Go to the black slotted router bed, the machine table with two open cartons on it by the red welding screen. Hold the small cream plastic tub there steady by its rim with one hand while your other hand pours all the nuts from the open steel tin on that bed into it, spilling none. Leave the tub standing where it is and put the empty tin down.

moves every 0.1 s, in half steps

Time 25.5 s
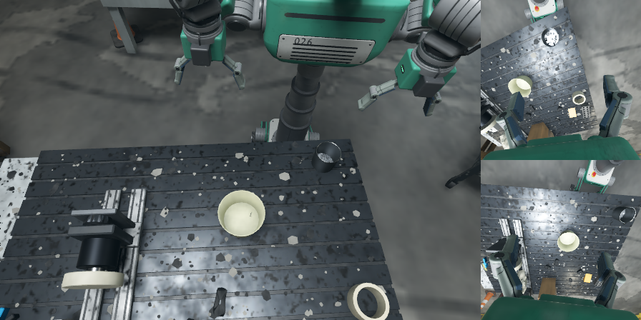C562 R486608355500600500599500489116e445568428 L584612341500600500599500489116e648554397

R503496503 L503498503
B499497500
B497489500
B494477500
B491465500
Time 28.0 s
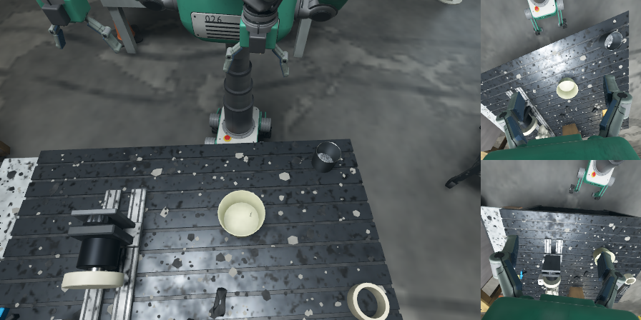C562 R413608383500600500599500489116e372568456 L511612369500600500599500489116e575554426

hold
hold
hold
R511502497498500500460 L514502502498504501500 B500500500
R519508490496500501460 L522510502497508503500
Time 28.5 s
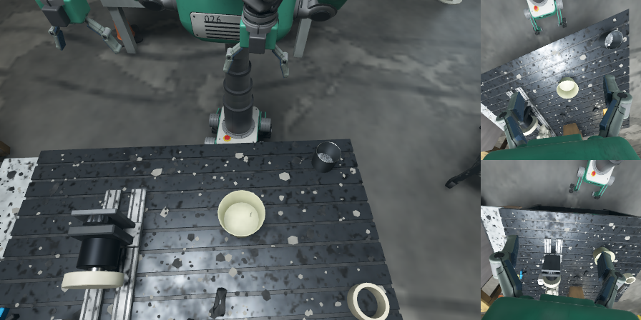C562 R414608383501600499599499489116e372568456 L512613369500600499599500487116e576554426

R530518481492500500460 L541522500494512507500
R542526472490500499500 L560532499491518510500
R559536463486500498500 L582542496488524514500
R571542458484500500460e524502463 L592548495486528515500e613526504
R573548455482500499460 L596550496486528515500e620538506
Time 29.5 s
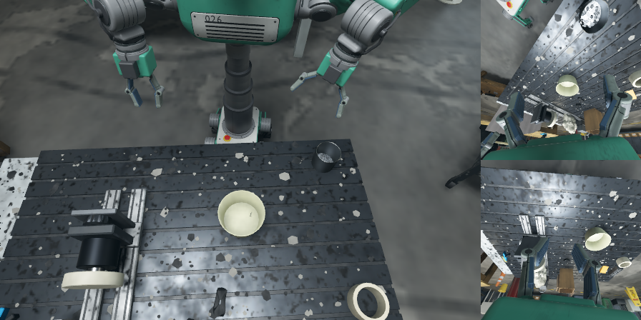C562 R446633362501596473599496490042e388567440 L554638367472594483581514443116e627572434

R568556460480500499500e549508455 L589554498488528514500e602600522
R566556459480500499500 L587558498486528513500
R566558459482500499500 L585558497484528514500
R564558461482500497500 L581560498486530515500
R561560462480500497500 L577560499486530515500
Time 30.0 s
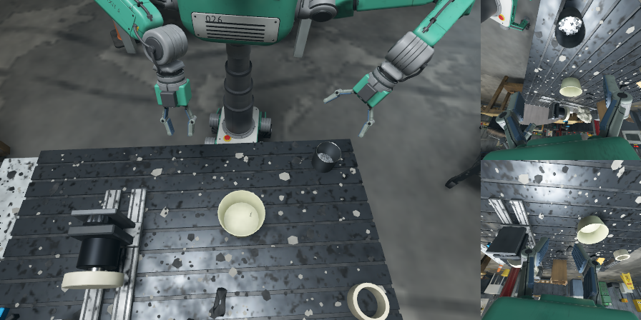C562 R464649351502591458599493490042e403568429 L577655366454587482561516422116e652600443

R557562461478500498500e571518458 L570562499486530515500
R556564459478500498500 L562562499484530514500
R552566458478500498500 L552560499484532514500
R548568457478500498500 L541558500484532514500
R544570458478500498500e582540461 L533560500484530514500
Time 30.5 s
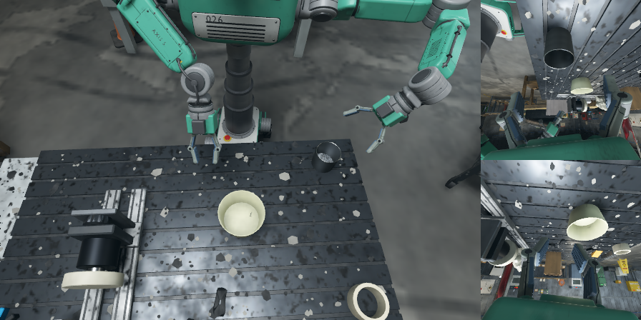C562 R479667339503581441599491492042e424573420 L592672365437576486534511407116e660622451

R538570456476500498500e574552459 L521560499484530514500
R530570456476500498500e564560459 L506556500484530514500
R521564460478500498500e545564460 L496548501486528513500
R513554466480500499500 L489540501489522512500
R504536476484500498500 L487526503492516508500
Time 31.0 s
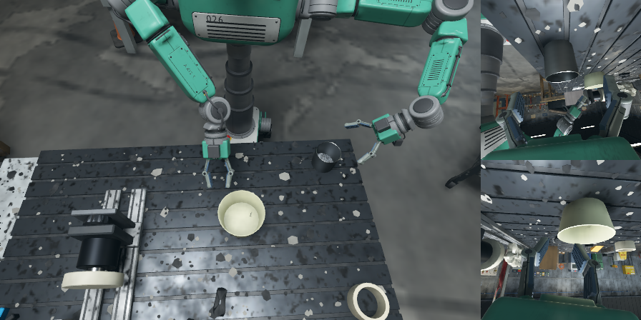C562 R487685329504569428599489494042e437587410 L593686365426567494510502401116e658623446

R499520487490500499500 L487514503495510505500
R495506495
hold
R498496501498500500500 L499496504498500500500
hold
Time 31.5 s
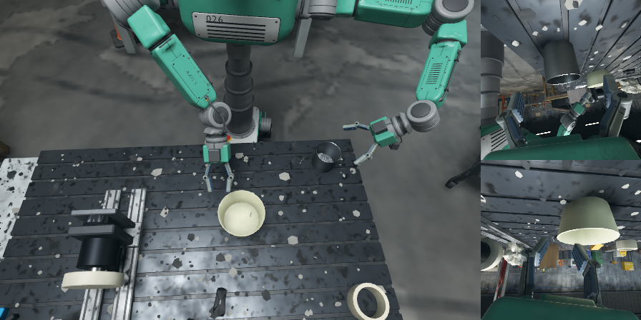C562 R487686327504566425599488495042e437591408 L592688365424565495507500400116e658623444

hold
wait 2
R497496503 L499494506
R495494505 L496492507
L497492505
hold
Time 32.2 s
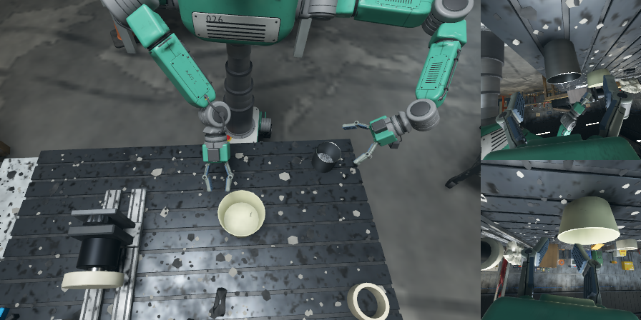C562 R486686327504566425599488495042e437591408 L592687365425565495507500400116e658623445

hold
R498498501
R498502500 L493502502
R498506493 L487508503
R498516483 L477520500
R498524475 L468530498
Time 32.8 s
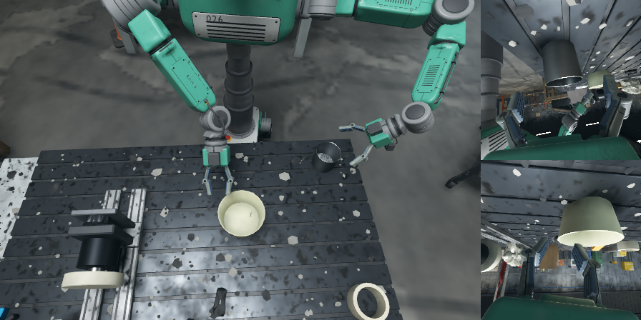C562 R486689324504566425599488495042e438593407 L589691365425565495507500400116e657622442

R498532467 L455540497
R498538460 L449544497
R499536463 L453542498
R498528468 L459534500500500500500
R499516481 L471520501
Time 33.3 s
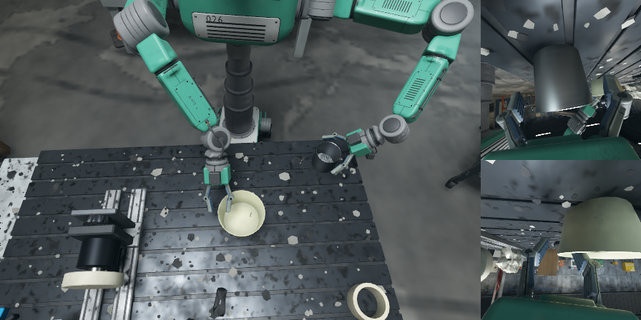C562 R486698314504567425599488495042e441605403 L577702363425565495506500400116e652621431

R498508491 L481510503
R499500498 L491502504
R500498502
hold
hold
R497496503500500498460 L500496502500500500460
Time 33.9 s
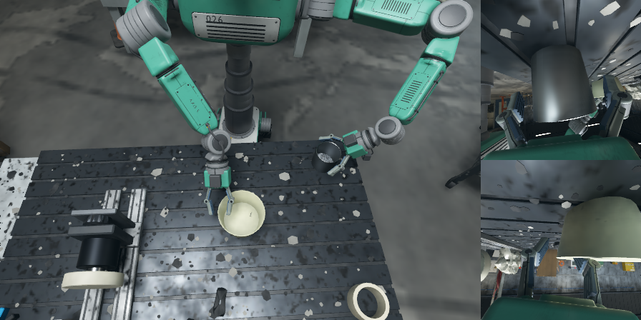C562 R487699313504566425599488495042e441607403 L576703363424565495507500400116e651622429

R497496503500500498460 L500496502500500500460
R497496503500500500460 L498496501500500500460
hold
L499496504500500498460
R498498501500500500469 L499496504500500498490
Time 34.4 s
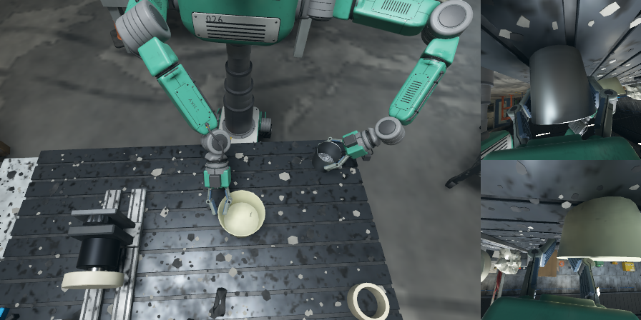C562 R487699313504567426599488495006e441607403 L576704363425566495507501400082e651622429

L497494503500500500490
L498494501498500500490
L500492502498500500490
L499486504
L499478504
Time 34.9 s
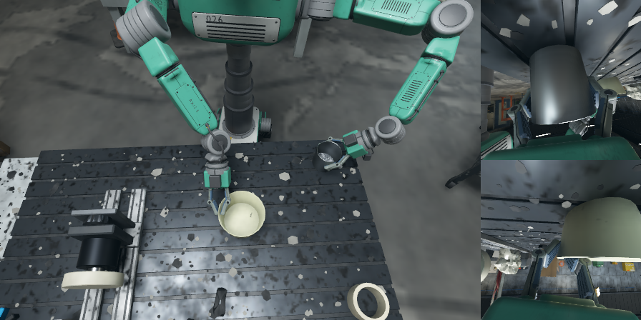C562 R487699313504567426599488495005e441607403 L576703363425566495507500400082e651621429

L497460503
L498446501
L498438501500500500500
L497440503
L499454504
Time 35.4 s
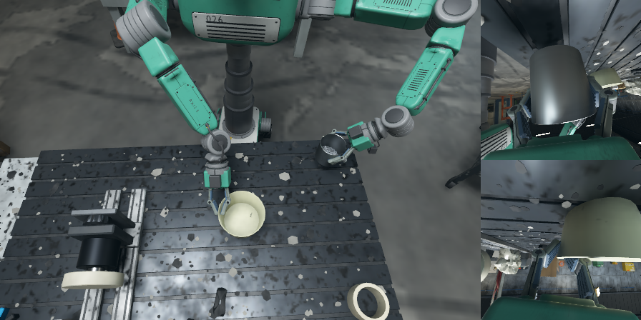C562 R487699313504567426599488495005e441607403 L576691363425566495507500400082e652617434

L500470502
L498484501
hold
hold
hold
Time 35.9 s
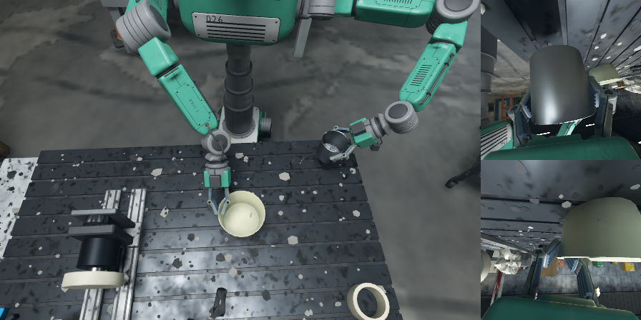C562 R487699313504567426599488495005e441607403 L576687363425566495507500400082e653616435

hold
hold
L492492498496500499500
L486488490490502498500
L470482474483502494500
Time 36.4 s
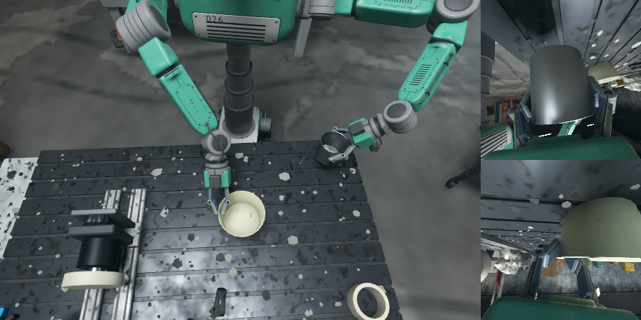C562 R487699313504567426599488495005e441607403 L574686361425566493506496400082e652615434

L455478458477504492500
L439472441473504491500
L429470430471504491500
L422472424471504491500
L423474422471504491500
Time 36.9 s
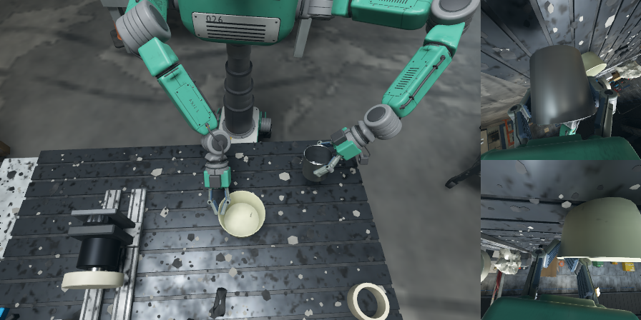C562 R487699313504567426599488495005e441607403 L557681343431569479500472404082e641608419

L424476425473502493500
L424478425475502494500
L424482425475504492500
L423484422473504491500
L423486422473502491500
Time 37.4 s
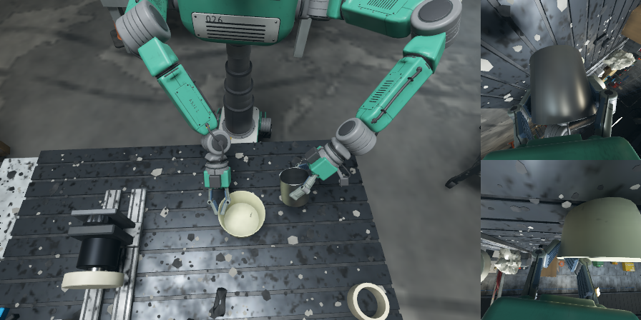C562 R487699313504567426599488495005e441607403 L537677322435568466494450413082e622604403

L422490424473502493500
L422494424471504493500
L422498424471504491500
L424500425469502490500
L425502429466504489500
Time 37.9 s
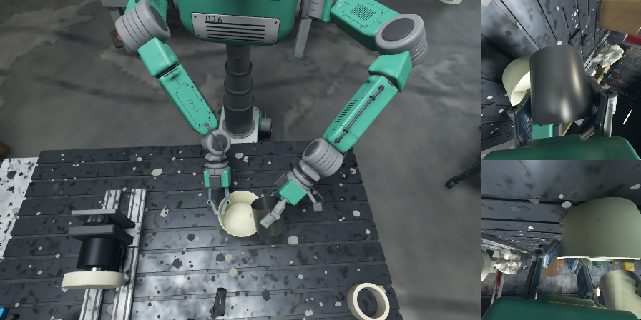C562 R486699313504567426599488495005e442607403 L517678301439562451486431429082e600608391

L433502439464504489500
L446500453462504488500
L466496473462504488500
L482494491462504488500
L493492502462504488500
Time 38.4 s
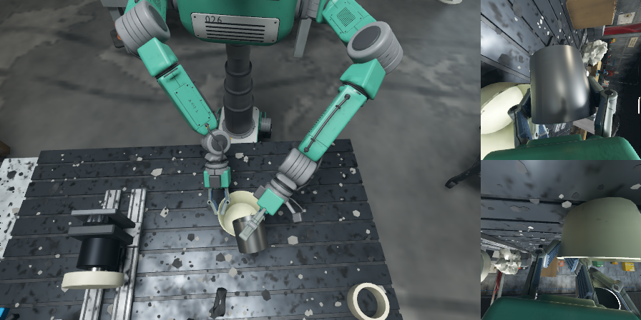C562 R486699313504567426599488495005e442607403 L507678292442549435475413457082e584609386

L494492509464506489500
L493494511464506487500
L495498513464506487500
L495498513464506489500
L495500513464506489500
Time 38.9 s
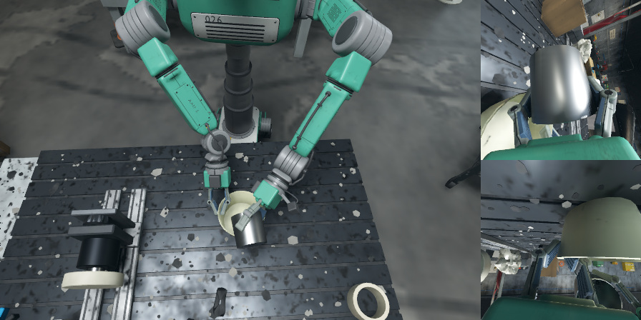C562 R486699313504567426599488495005e442607403 L506678294443531424464407489082e573603387

L492498515466504489500
L492498515468504490500
L494498515468504490500
L495498513468504490500
L495496513471504491500e485524494
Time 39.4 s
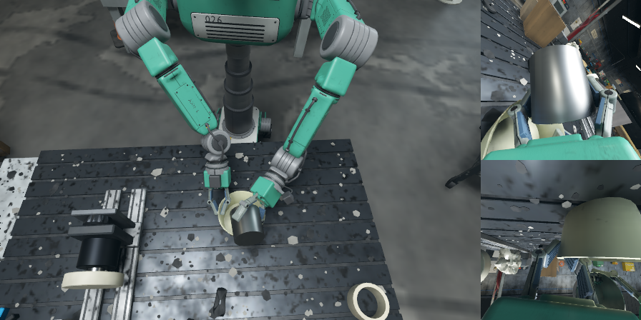C562 R486699313504567425599488495005e442607403 L504679297442514420455413518082e566605387

L492494515473504491500e491524494
L494492515471504491500
L496494516471504491500
L497492514473504491500
L495488513473504491500
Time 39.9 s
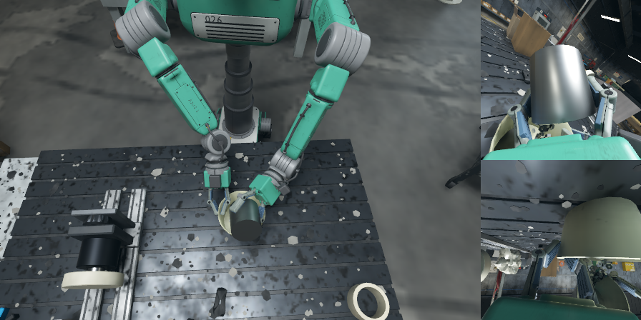C562 R486699313504566425599488495005e442607403 L504678300440500420449423538082e563609386

L495486513475504492500
L495488511479504495500
L496490509484502496500
L497494505490502498500
hold
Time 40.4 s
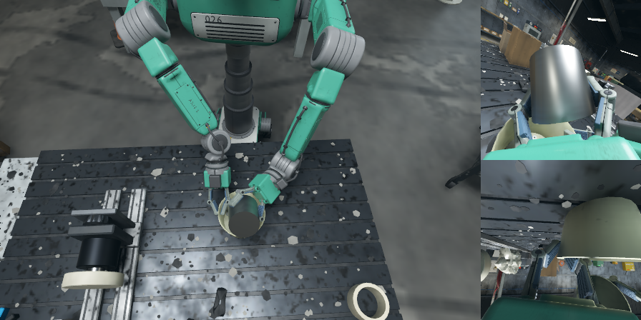C562 R486699313504566425599488495006e442607403 L503676302437490423447433552081e561611386

L499496504
hold
hold
L500498500502498499500
L500500498508498500500
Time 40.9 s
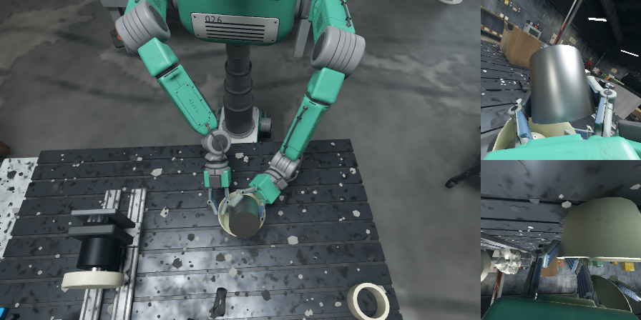C562 R487699313504566425599488495005e442607403 L503676302438491422446433551081e561611386

L499504496516498504500
L502506492523496508500
L503506488531496510500
L503506488536494511500e521494499
L503502486536494511500e521494499
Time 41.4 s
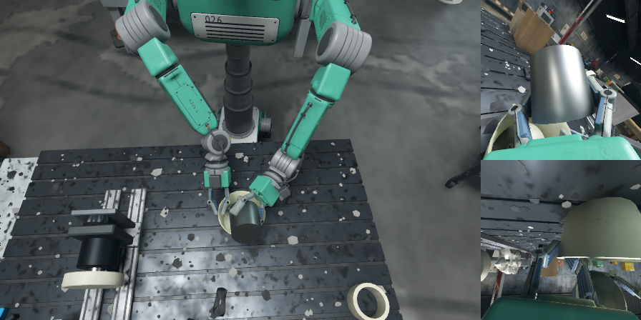C562 R487699313504566425599488495005e442607403 L504679299441506419452418529081e564608386

L505500489537494509500
L505496489537496509500
L502494490536494511500
L503492488536494511500
L504494491536494511500
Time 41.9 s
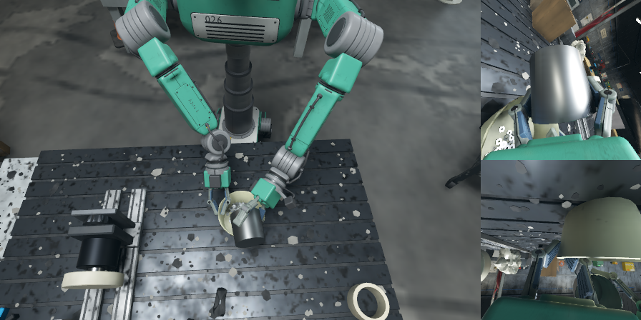C562 R487699313504566425599488495005e442607403 L505679295443527422460408497081e568603387

L504492491536496511500
L504492493536496511500
L504494493536494511500
L501496494536494511500
L501496496536494511500
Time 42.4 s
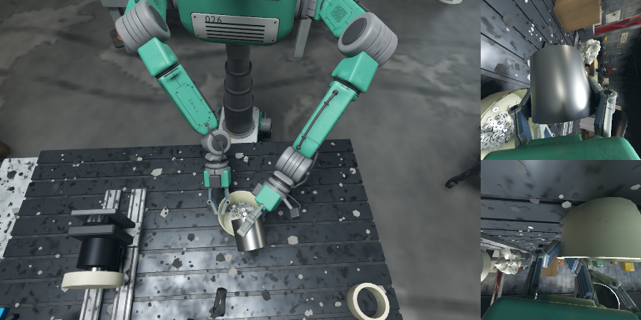C562 R486699313504566425599488495005e442607403 L506678292443545431472411465081e577605387

L504498499536496511500
L513496507534496511500
L526496521534494511500
L542490544536494511500
L558486564536496511500
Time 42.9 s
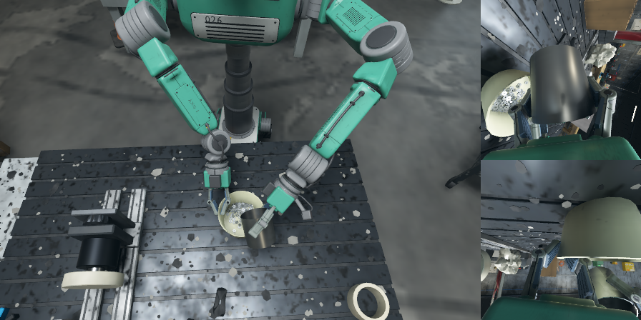C562 R487699313504566425599488495005e442607403 L514678297441559446483425436081e592610388

L571484576532496510500e588484529
L574488581529498509500e586482534
L574490583527498509500
L576494583525498508500
L574498583525498506500
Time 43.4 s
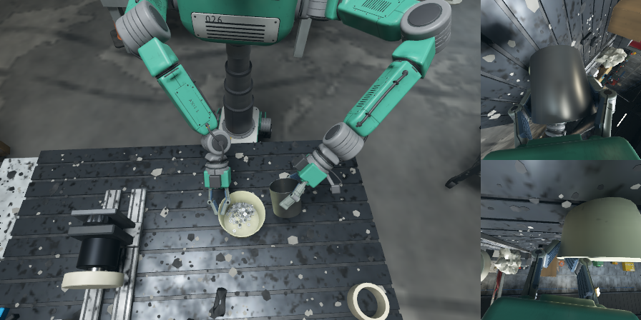C562 R487699313504566425599488495005e442607403 L532676316437565458492440420081e615604399

L574502583525498506500
L574506583523498506500
L576510583523498508500
L576514583525496508500
L574518581525496506500
